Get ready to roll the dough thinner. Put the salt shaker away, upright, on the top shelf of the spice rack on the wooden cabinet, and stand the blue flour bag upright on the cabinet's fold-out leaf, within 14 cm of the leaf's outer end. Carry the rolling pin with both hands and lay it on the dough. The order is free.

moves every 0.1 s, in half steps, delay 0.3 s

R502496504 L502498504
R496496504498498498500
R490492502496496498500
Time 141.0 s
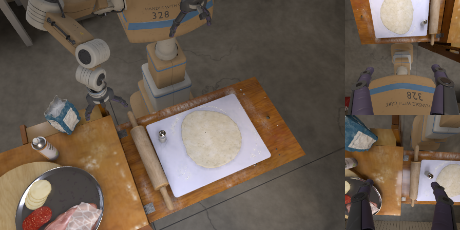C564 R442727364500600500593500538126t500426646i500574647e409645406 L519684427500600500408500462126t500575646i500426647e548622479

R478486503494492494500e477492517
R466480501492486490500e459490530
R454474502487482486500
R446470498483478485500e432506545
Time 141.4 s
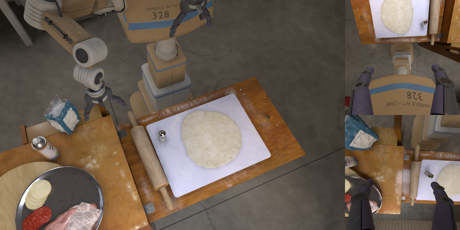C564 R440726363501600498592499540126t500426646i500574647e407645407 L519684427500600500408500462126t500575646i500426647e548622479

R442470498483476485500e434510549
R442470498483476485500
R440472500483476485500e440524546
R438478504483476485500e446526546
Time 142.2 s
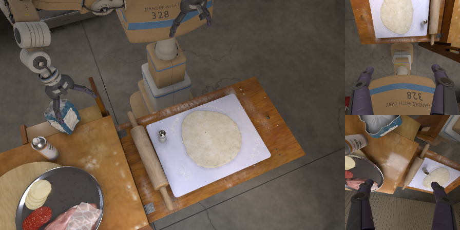C564 R416716362529594481572492569126t500426646i500574647e380650427 L519684427500600500408500462126t500575646i500426647e548622479

R420534543485480487500e470524557
R416536545486480489500
R416538547488480488500
R418538545488480488500
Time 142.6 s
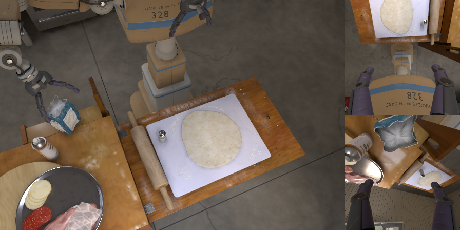C564 R399721368543587476559493581126t500426646i500574647e369659439 L519684427500600500408500462126t500575646i500426647e548622479

R426534541488482488500
R433530537488484490500
R449522528492486492500
R469512519496492496500
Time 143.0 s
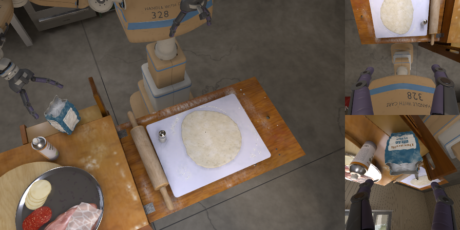C564 R381729377556579475545497589126t500426646i500574647e366661448 L519684427500600500408500462126t500575646i500426647e548622479

R484506513496496498500
hold
hold
hold
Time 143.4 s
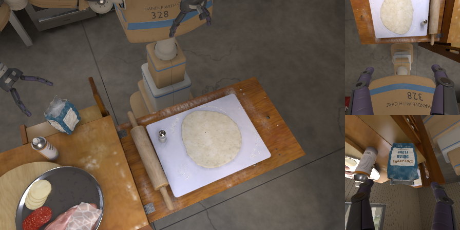C564 R371734381562574475537500593126t500426646i500574647e366663445 L519684427500600500408500462126t500575646i500426647e548622479

hold
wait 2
R506494506
R506494508
hold
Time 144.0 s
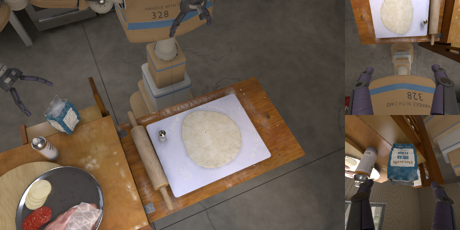C564 R371734382562574475537500593126t500426646i500574647e366663445 L519684427500600500408500462126t500575646i500426647e548622479

hold
hold
R506504502500500498500
R510512500500502498500
R520522497500502498500
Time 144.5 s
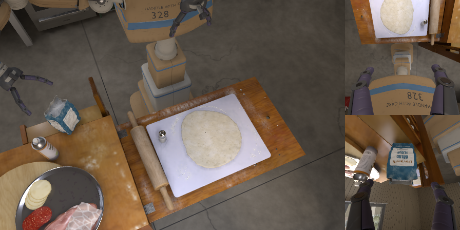C564 R371734382562574475537500593126t500426646i500574647e366663446 L519684427500600500408500462126t500575646i500426647e548622479

R528532493500502496500
R536538489
R542540488
R540536488
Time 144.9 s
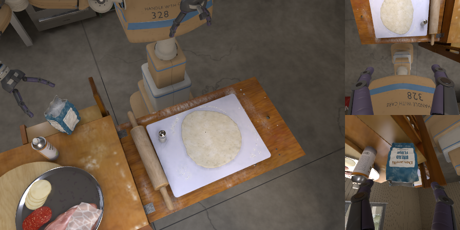C564 R373737381563573475538500593126t500426646i500574647e365666446 L519684427500600500408500462126t500575646i500426647e548622479

R532530491
R524522495498502500500
R514512499
R506504502
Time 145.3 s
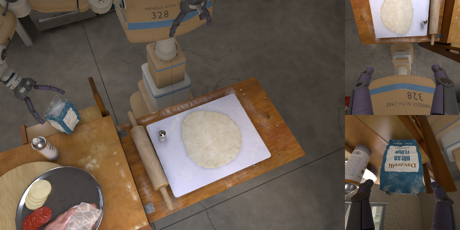C564 R381746378564572474538499592126t500426646i500574647e364672446 L519684427500600500408500462126t500575646i500426647e548622479

hold
hold
hold
hold
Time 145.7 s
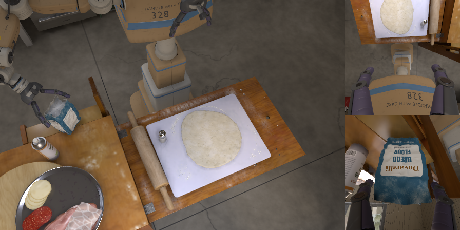C564 R384750377564572473539500592126t500426646i500574647e363675446 L519684427500600500408500462126t500575646i500426647e548622479

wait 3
Rt500505500i500495500
hold
hold
Rt500504500i500496500
Ri500496500
Rt500503500i500496500
Rt500503500i500496500
Rt500503500i500496500
Rt500503500i500496500
Rt500503500i500496500
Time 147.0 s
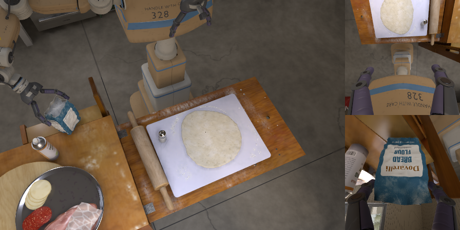C564 R384750377564572473539500592113t500434646i500564647e363675446 L519684427500600500408500462126t500575646i500426647e548622479

Rt500503500i500496500
Rt500503500i500496500
Rt500503500i500496500
Rt500503500i500496500
Rt500503500i500496500
Rt500497500i500496500
Ri500496500
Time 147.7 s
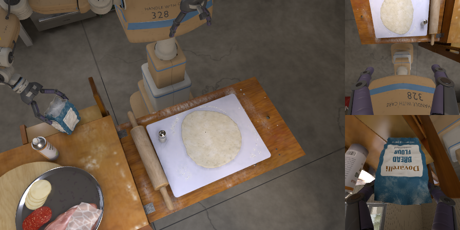C564 R384750377564572473539500592100t500440646i500557647e363675446 L519684427500600500408500462126t500575646i500426647e548622479

Ri500496500
Ri500496500
Ri500495500
hold
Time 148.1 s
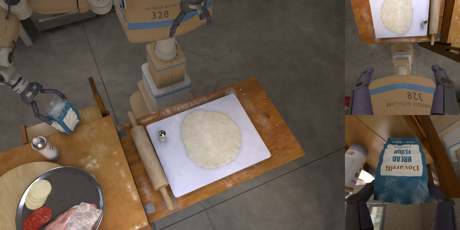C564 R384750377564572473539500592098t500438646i500553647e363675446 L519684427500600500408500462126t500575646i500426647e548622479

Ri500495500
Ri500495500
hold
Ri500495500
Rt500509500i500492500
Rt500515501i500484500
Rt500519500i500477498
Rt500516500i500477498
Rt500515500i500478498
Rt500515500i500479498
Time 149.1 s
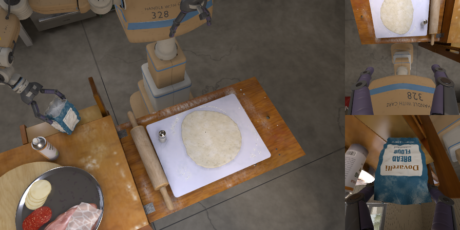C564 R384750377564572473539499592087t500444647i500548647e363675446 L519684427500600500408500462126t500575646i500426647e548622479

Rt500515499i500478497
Rt500515499i500478497
Rt500515499i500477496
hold
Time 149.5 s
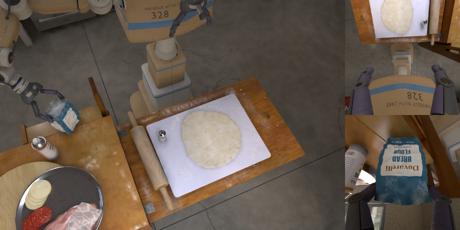C564 R384750377564572473539499592075t500450647i500542647e363675446 L519684427500600500408500462126t500575646i500426647e548622479

Rt500515499i500477496
R500494504i500477496 Lt500496500i500505500
R500488504t500515499 L504502502498502500500t500490501i500507501
R502478504i500477496 L508506498496502500500t500491503i500514504
R504464504 L512514490492504500500t500497500i500504500
R510452504t500515499i500477496 L517520481488506500500t500499499i500502499
R524446499 L523528473484510501500t500501498
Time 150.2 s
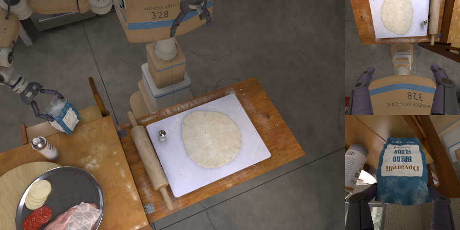C564 R384750377564572473539499592069t500454646i500540647e363675446 L519684427500600500407500462124t500570646i500430647e549622479

R542450494 L527532467480512501500t500498499i500501499
R567462485t500515498 L528538461478514501500t500497499i500502499
R587478481i500478495 L528540459476514501500t500491502i500514502
R595484478498500500500 L528540459476514501500t500498500i500501500
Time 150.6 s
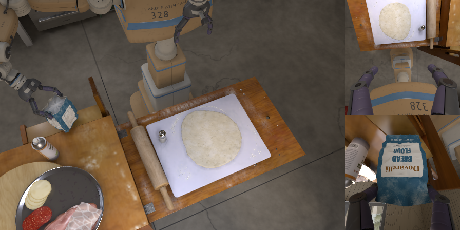C564 R386742376564572473539500592067t500454646i500538647e363672448 L522689421500600492406497467114t500566647i500436647e556623475

R599486476t500515498i500477495 L528540459476514501500t500494501i500509501
R603488476 L528540459476514501500t500503499i500495499e537516487
R605488476 L528540457476514501500
R603486478 L530540457476514501500i500494499
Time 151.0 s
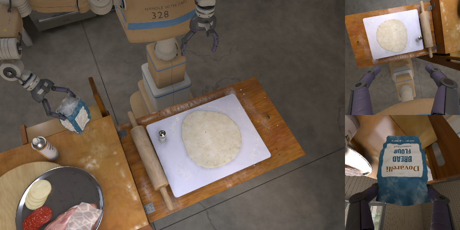C564 R404737371563573473539500592066t500455646i500538647e363673447 L528698411498597476403492478100t500560647i500443648e569626471

R603486478 L530540459476514501500
R603486478t500515499 L527540463476514501500
R601488480 L521540467476514501500
R601494484 L515538471476514501500
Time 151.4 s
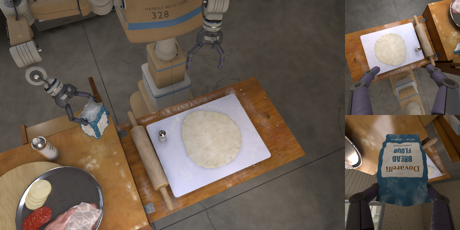C564 R426736365563573473539500592065t500456646i500537647e365678438 L534707400494591460401489490106t500562646i500439647e578631468

R604498490 L511540478476514499500
R604504498e548522436 L507540482476514499500
R604508500498502500500i500477495 L501538486476514501500
R602510502 L500536490476514503500
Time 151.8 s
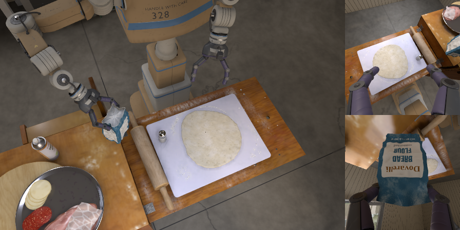C564 R449735360563573473539500592064t500456646i500537647e372685424 L538716391488583446401488503108t500563646i500438647e585637464

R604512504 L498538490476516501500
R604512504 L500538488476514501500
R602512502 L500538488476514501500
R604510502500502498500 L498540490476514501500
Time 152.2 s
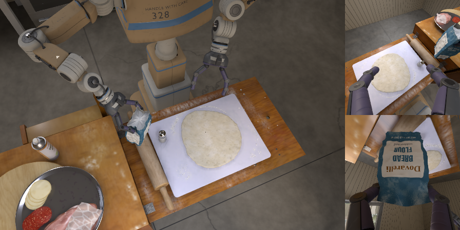C564 R472738359563573472540500592064t500457646i500537647e384690410 L539725387482572434402489516108t500563646i500438647e591645461

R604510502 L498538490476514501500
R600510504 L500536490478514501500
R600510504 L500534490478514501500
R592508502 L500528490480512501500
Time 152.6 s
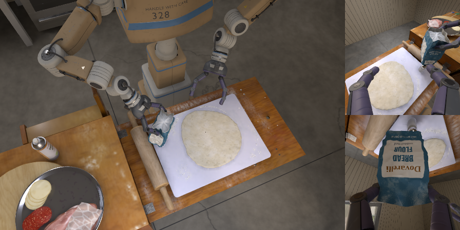C564 R495742358563572472540500592064t500457646i500537647e401696399 L538734383474560424404493528108t500563646i500438647e598657457

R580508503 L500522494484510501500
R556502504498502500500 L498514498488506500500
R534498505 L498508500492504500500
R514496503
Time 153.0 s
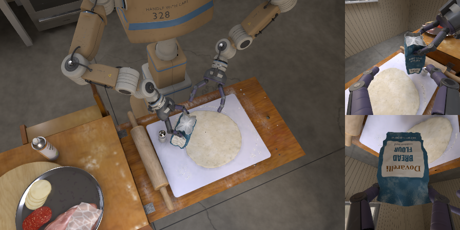C564 R517746358563572472540500592064t500457646i500537647e421700393 L538742380466548419407498538108t500563646i500438647e602671456

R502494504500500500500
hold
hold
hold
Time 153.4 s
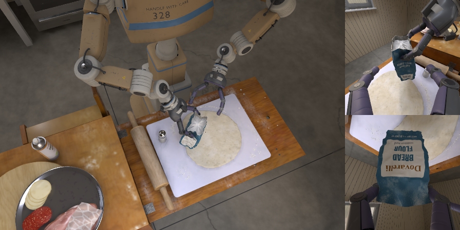C564 R526748358563572472541500591064t500457646i500537647e429700392 L538744379463543417409501541108t500563646i500438647e603676455

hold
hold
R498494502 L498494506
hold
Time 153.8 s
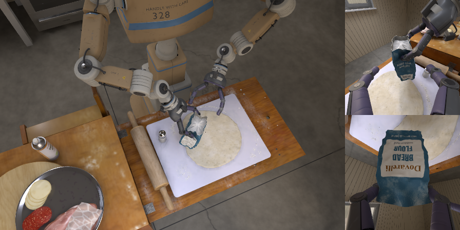C564 R526748358563572472541500591064t500457646i500537647e430700392 L537744379463543417409501541108t500563646i500438647e603676455

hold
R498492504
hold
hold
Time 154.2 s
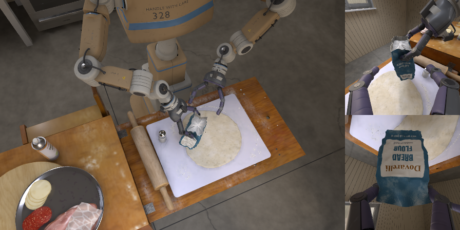C564 R526748358563572472541500591064t500457646i500537647e430700392 L537744379463543417409500541108t500563646i500438647e603676456

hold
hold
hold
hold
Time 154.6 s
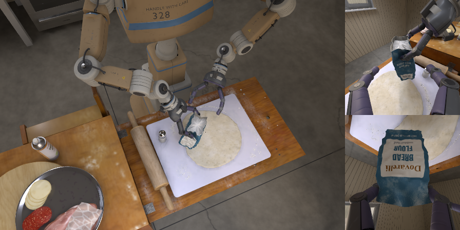C564 R526748358563572472541500591064t500457646i500537647e429700392 L537744379463543417409500541108t500563646i500438647e603676456

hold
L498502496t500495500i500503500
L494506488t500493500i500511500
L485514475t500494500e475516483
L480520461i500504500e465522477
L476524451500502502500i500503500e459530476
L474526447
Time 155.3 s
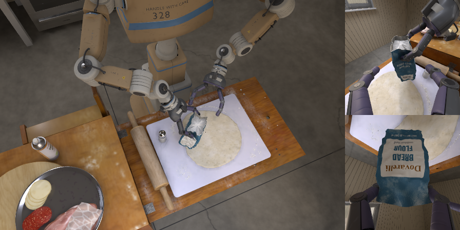C564 R526748358563572472541500591064t500457646i500537647e429700392 L536745377463543417409500541101t500559646i500441647e602677455

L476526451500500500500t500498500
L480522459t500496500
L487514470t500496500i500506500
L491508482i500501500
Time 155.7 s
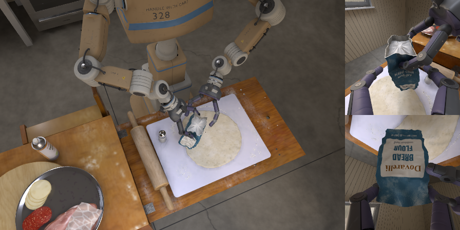C564 R526748358563572472541500591064t500457646i500537647e429700392 L531751366462543418409499542091t500556646i500448647e593683450

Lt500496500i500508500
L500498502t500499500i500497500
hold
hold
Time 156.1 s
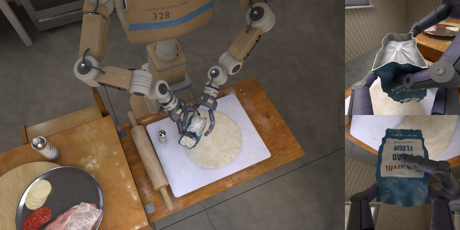C564 R526748358563572472541500591064t500457646i500537647e429700392 L528755358462543418409500542084t500552646i500452647e587688447

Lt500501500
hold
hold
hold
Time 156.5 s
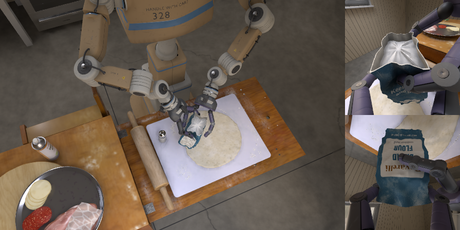C564 R526748358563572472541500591063t500457646i500537647e429700392 L528755358462543418409500542085t500551646i500449647e586689447

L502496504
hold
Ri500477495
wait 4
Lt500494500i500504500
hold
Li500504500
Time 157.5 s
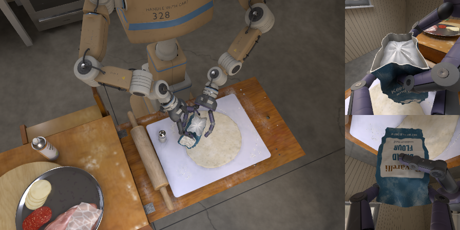C564 R526748358563572472541500591063t500457646i500537647e429700392 L528755358462543418409500542086t500551646i500449647e586689447

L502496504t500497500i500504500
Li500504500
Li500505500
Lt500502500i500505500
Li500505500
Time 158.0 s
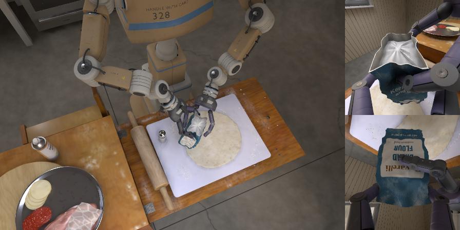C564 R526748358563572472541500591063t500457646i500537647e429700392 L528755358462543418409500542078t500548646i500454647e586689447

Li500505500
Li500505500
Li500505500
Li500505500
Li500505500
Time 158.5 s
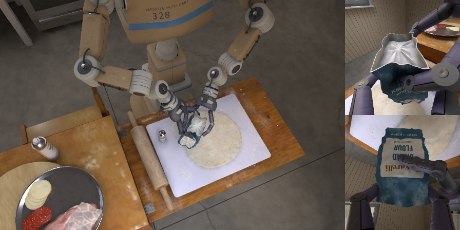C564 R526748358563572472541500591063t500457646i500537647e429700392 L528755358462543418409500542074t500550646i500460647e586689447

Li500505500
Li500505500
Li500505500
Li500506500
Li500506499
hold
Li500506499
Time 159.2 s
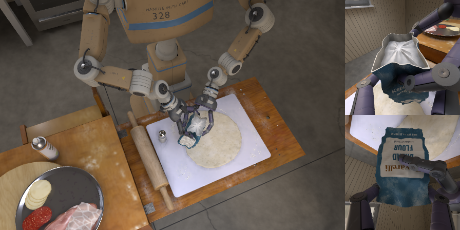C564 R526748358563572472541500591063t500457646i500537647e429700392 L528755358462543418409500542069t500551646i500465647e586689447

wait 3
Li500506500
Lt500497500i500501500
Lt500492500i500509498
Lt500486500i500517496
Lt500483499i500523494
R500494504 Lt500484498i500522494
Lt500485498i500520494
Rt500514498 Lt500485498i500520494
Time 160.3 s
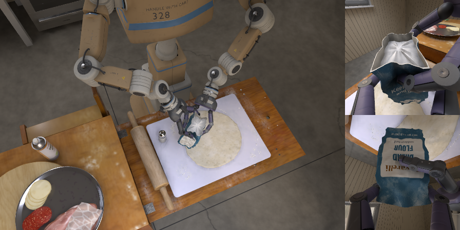C564 R526748358563572472541500591063t500457646i500537647e429700392 L528755358462543418409500542059t500546646i500470646e586689447

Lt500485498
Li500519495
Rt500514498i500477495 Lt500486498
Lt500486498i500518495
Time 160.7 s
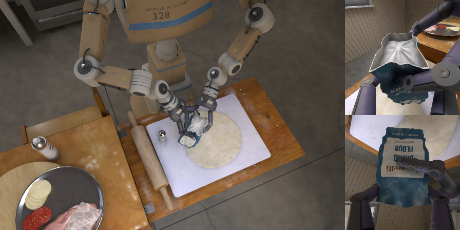C564 R526748358563572472541500591062t500458646i500537647e429700392 L528755358462543418409500542048t500541646i500476645e586689447

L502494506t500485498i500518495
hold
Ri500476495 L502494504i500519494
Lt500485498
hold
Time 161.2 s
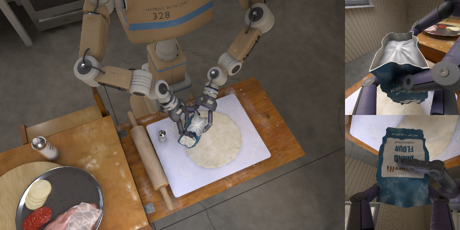C564 R526748358563572472541500591062t500458646i500537647e429700392 L528755358462543418409500541045t500539646i500478645e586689447

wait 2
Li500519494
hold
R500498504i500477495
Rt500506501i500487499 Lt500485497
Rt500490502i500509502
Rt500479501i500526501
Rt500479499i500528499
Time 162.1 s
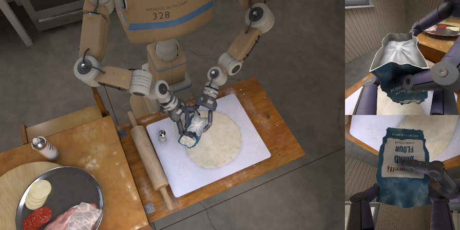C564 R526748358563572472541500591061t500459646i500537647e429700392 L528755358462543418409500541042t500538646i500479646e586689447

Rt500482498i500525497
Rt500492499i500510498
Rt500498500i500502499
Ri500497500
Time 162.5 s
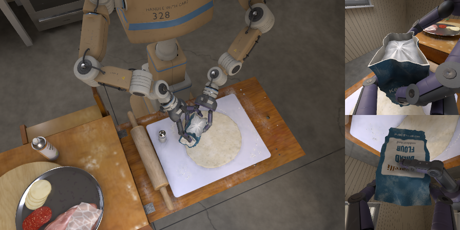C564 R526748357563572472541500591108t500437647i500562648e429700392 L528756358462543418409500542042t500538646i500479646e586689447

Ri500498500
Rt500501500
hold
hold
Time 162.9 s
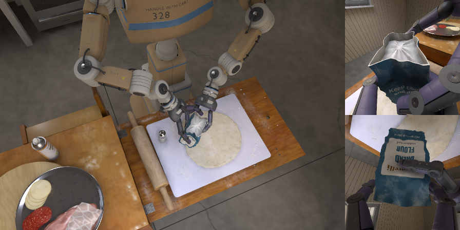C564 R526748358563572472541500591117t500433646i500566647e429700392 L528755358462543418409500542042t500537646i500479646e586689447

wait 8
R496490506
R490484508
R478472513
R467460517e472474497
